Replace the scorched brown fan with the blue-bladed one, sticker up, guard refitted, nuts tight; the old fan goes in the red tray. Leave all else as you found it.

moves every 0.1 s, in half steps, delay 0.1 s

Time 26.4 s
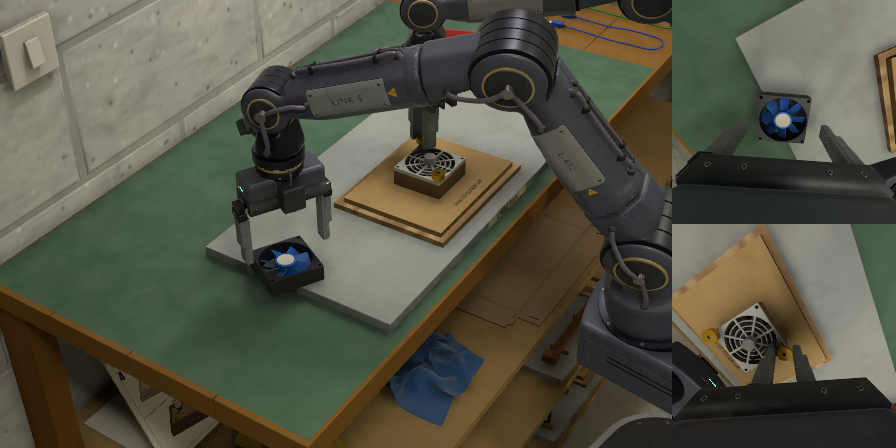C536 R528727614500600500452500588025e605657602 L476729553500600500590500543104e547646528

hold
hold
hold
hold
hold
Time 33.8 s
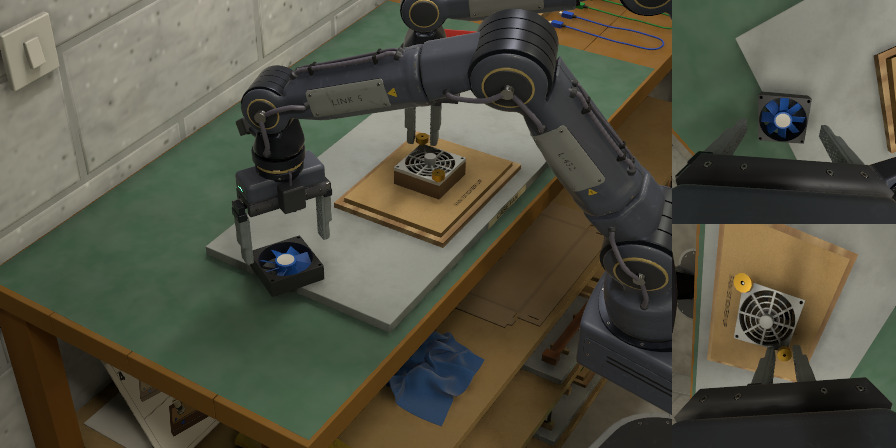C536 R528726614500600500403500523025e606657607 L476729553500600500590500543104e547646528

hold
hold
hold
R504498500500492500500
R504498500500454500500
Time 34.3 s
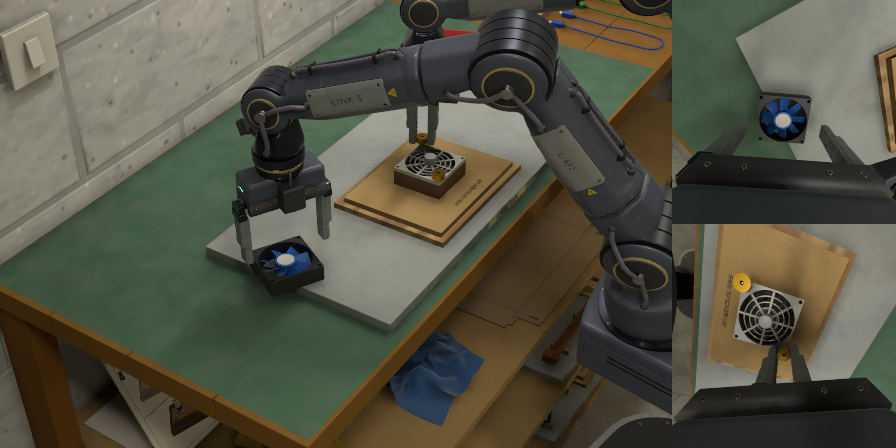C536 R528726614500600500403500522018e606657607 L476729553500600500590500543104e547646528

R504498500500412500500
R504498500500388500500
R504498500500382500500
R504498500500382500500
R504498500500384500500
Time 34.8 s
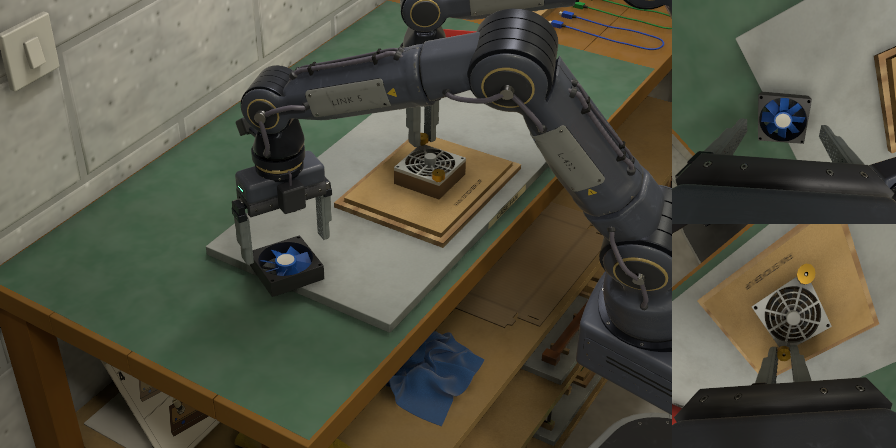C536 R528726614500600500417500444018e606657612 L476729553500600500590500543104e547646528

R504498500500382500500
R504498500500384500500
R504498500500384500500
R504498500500384500500
R504498500500382500500
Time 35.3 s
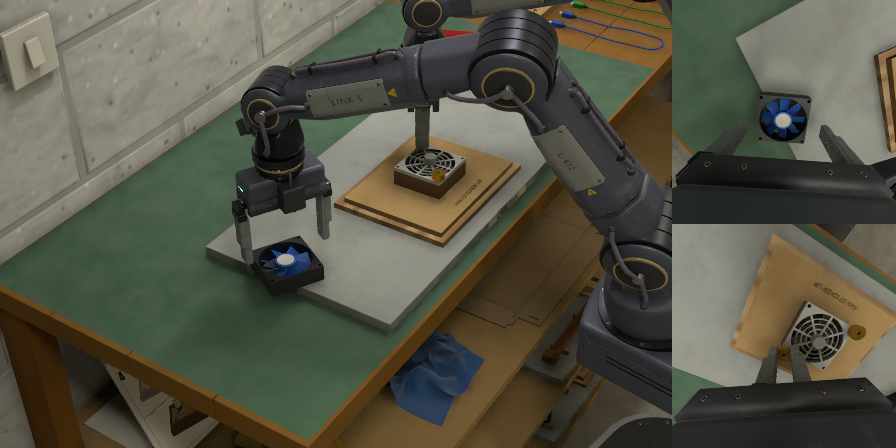C536 R528726614500600500504500400018e606658618 L476729553500600500590500543104e547646528

R504498500500382500500
R504498500500382500500
R505498502500384500500
R505498502500384500500
R505498502500382500500
